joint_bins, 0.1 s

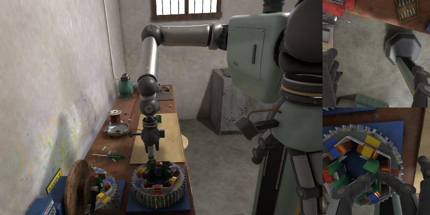R joints 96 16 -126 102 -51 -1 -88, 473 -56 114, 2 7 -100, -14 -99 -8, 0, tips 0 -8 144, 23 78 145, 0 5 145, -23 87 141. L joints 18 137 -21 135 -58 32 -142, 302 452 399, 0 0 -100, 0 -100 0, 126, tips 0 76 145, 23 -74 147, 0 -74 147, -23 -74 147. Torso joints 812. Base. Camera 529 684 649, -13 -92 -38, -99 16 -4

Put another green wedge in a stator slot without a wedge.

126 128 127 127 129 127 127 1 128 128 128 128 128 128 128 129 129 128 128 128 128 128 128 128 128 128 128 255 128 128 128 128 128 128 128 128 128 128 128 128 128 128 128 128
